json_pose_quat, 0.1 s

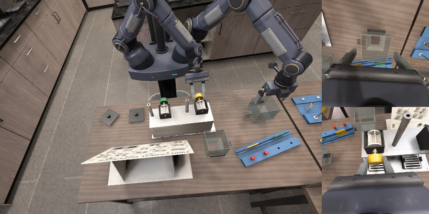R 403 164 165, 70 1 -71, 1 -100 0, 40. L 479 483 165, 0 0 -100, -3 100 0, 110. Base. Camera 896 22 832, -56 -7 -83, 6 99 -13
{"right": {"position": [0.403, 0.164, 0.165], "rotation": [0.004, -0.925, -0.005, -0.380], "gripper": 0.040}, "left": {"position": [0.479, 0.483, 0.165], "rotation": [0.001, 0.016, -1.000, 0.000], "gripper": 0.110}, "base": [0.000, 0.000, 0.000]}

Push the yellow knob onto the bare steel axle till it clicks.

{"right": {"rotation": [0.004, -0.925, -0.005, -0.381], "gripper": 0.056}, "left": {"position": [0.479, 0.484, 0.136], "rotation": [0.002, 0.021, -1.000, 0.000]}}
